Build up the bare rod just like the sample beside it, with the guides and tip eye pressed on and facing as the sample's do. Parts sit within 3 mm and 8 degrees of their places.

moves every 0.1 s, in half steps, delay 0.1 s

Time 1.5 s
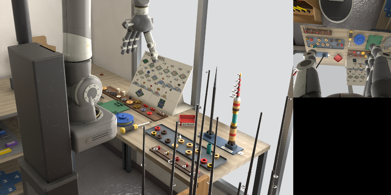C523 R493603620500600500434500575152t500408676i530590678m500590678r470590678e442515538

hold
B500500502
B500500508
B500500516
B500500524
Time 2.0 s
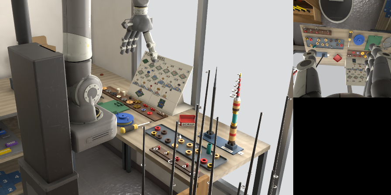C523 R491603621500600500433500574152t500408676i530590678m500590678r470590678e441515538

R498500501 B500500532
B500500539
B500500546
B500500552
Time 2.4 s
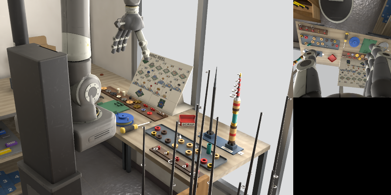C523 R483603626500600500427500568152t500408676i530590678m500590678r470590678e440515539

B500500558
B500500563
R498500501 B500500568
B500500572
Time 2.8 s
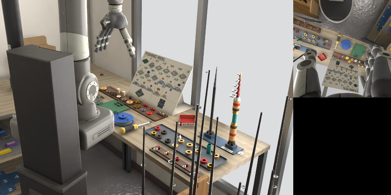C523 R461603635500600500415500552152t500408676i530590678m500590678r470590678e437515541

B500500576
B500500579
B500500580
B500500582
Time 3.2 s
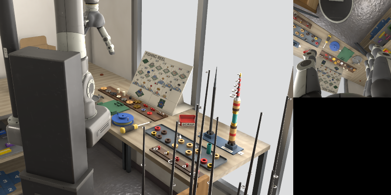C523 R434603639500600500405500531152t500408676i530590678m500590678r470590678e433515542

B500500582
B500500582
B500500581
B500500579
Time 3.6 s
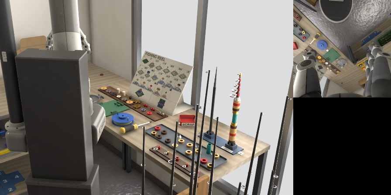C523 R405603637500600500400500506152t500408676i530590678m500590678r470590678e429515543

B500500577
B500500573
B500500569
B500500565
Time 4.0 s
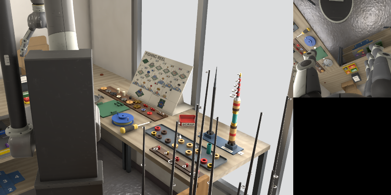C523 R380603628500600500401500483152t500408676i530590678m500590678r470590678e424515542

B500500560
B500500554
B500500547
B500500540
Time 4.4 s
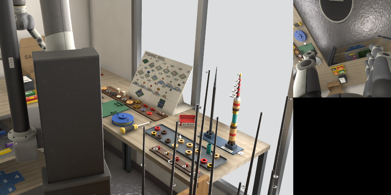C523 R362603617500600500406500466152t500408676i530590678m500590678r470590678e421515541

R503500501 B500500533
B500500526
B500500518
B500500510
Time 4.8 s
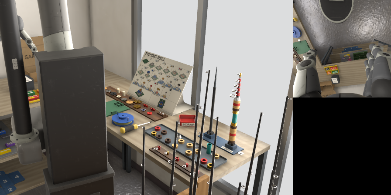C523 R354603611500600500409500458152t500408676i530590678m500590678r470590678e419515539

R501500502 B503500503
B514500500
B529500499
B540500500
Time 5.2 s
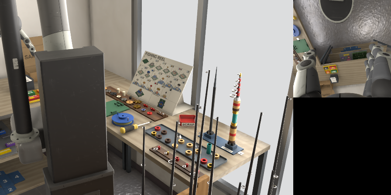C523 R351603613500600501410500456152t500408676i530590678m500590678r470590678e418515541

R498502505 B541500500
B533500500
B518500499
B504500497
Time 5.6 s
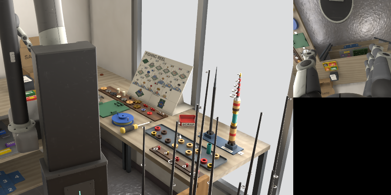C523 R344603628500600500410500456152t500408676i530590678m500590678r470590678e411515556

B498500491
B499500483
B500500474
R500502504 B500500466
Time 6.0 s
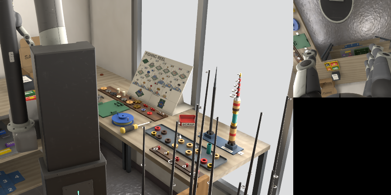C523 R347603630500600500409500459152t500408676i530590678m500590678r470590678e411515557

B500500459
R502498499 B500500452
B500500446
R501500502 B500500440
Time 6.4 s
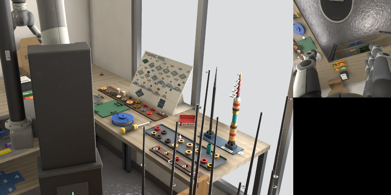C523 R358603638500600500405500470152t500408676i530590678m500590678r470590678e413515558

R503500501 B500500435
B500500430
B500500426
B500500423
